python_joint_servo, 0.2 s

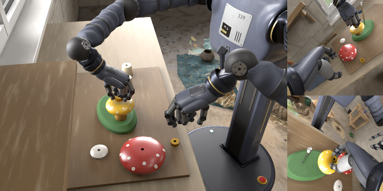R joints 86 12 -86 52 120 -102 -106, 550 -49 142, 0 0 -100, -86 51 0, 27, tips 15 26 125, 24 67 125, 6 67 126, -10 40 66, -22 39 59. L joints 66 66 -52 126 75 -75 26, 471 221 215, 0 0 -100, -86 50 0, 54, tips 15 -12 124, 23 -81 125, 6 -81 126, -10 -40 66, -21 -39 59. Torso joints 623. Base. Camera 859 674 793, -38 -67 -64, -87 50 -1
right.servo_j([1.493, 0.207, -1.496, 0.902, 2.096, -1.772, -1.846])
right.gripper.move(0.027)
right.move_thumb(0.015, 0.026, 0.125)
right.move_index(0.024, 0.067, 0.125)
right.move_middle(0.006, 0.067, 0.126)
right.move_ring(-0.010, 0.040, 0.066)
right.move_little(-0.022, 0.039, 0.059)
left.servo_j([1.144, 1.156, -0.906, 2.197, 1.313, -1.302, 0.453])
left.gripper.move(0.054)
left.move_thumb(0.015, -0.012, 0.124)
left.move_index(0.023, -0.081, 0.125)
left.move_middle(0.006, -0.081, 0.126)
left.move_ring(-0.010, -0.040, 0.066)
left.move_little(-0.021, -0.039, 0.059)
torso.move(0.623)
base.move(0.000, 0.000, 0.000)

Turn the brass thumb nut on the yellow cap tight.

right.servo_j([1.487, 0.226, -1.491, 0.926, 2.098, -1.746, -1.803])
right.gripper.move(0.010)
right.move_thumb(0.016, 0.033, 0.123)
right.move_index(0.024, 0.065, 0.124)
right.move_middle(0.006, 0.065, 0.125)
right.move_ring(-0.010, 0.040, 0.065)
right.move_little(-0.021, 0.039, 0.058)
left.servo_j([1.143, 1.157, -0.906, 2.196, 1.314, -1.301, 0.452])
left.gripper.move(0.055)
left.move_index(0.023, -0.082, 0.125)
left.move_middle(0.006, -0.082, 0.125)
left.move_ring(-0.010, -0.041, 0.065)
left.move_little(-0.022, -0.039, 0.059)
